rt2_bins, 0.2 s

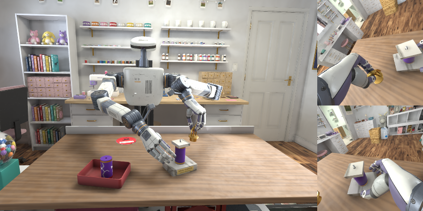R 740 122 80, -8 74 -66, 99 11 1, 74, tips 15 2 125, 21 91 126, 4 91 125, -13 92 122, -28 93 108. L 627 253 146, 0 0 -100, -69 -72 0, 10, tips 16 -31 124, 20 -56 126, 5 -56 125, -12 -49 121, -28 -50 110. Base. Camera 1500 23 439, -98 6 -21, 6 100 2

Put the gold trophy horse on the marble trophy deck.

0 128 128 128 128 128 128 59 128 128 128 128 128 128 128 128 128 128 128 128 128 128 128 149 112 152 128 128 134 255 128 128 128 128 128 128 128 128 128 128 128 128 128 128 128 128 128 128
